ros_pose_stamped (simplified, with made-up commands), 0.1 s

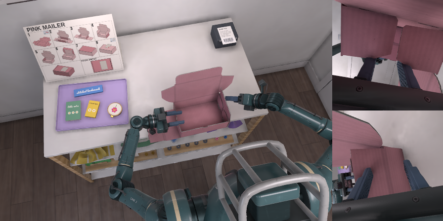R 509 -163 907, 52 57 -64, 2 -75 -66, 60. L 486 91 872, -1 -99 -14, 100 -1 1, 39. Base. Camera 24 242 2032, 40 -7 -91, -22 -98 -2
right_pose: {position: {x: 0.5086, y: -0.1630, z: 0.9069}, orientation: {x: -0.901, y: 0.087, z: -0.255, w: 0.340}}
right_gripper: {position: 0.0599}
left_pose: {position: {x: 0.4864, y: 0.0909, z: 0.8724}, orientation: {x: 0.540, y: 0.529, z: -0.463, w: 0.463}}
left_gripper: {position: 0.0392}
base: {forward: 0.0000, left: 0.0000, turn_left: 0.000}

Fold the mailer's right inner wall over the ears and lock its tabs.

right_pose: {position: {x: 0.5149, y: -0.1329, z: 0.8991}, orientation: {x: -0.911, y: 0.083, z: -0.278, w: 0.292}}
right_gripper: {position: 0.0600}
left_pose: {position: {x: 0.4876, y: 0.0918, z: 0.8578}, orientation: {x: 0.542, y: 0.536, z: -0.459, w: 0.457}}
left_gripper: {position: 0.0398}
base: {forward: 0.0000, left: -0.0002, turn_left: 0.000}
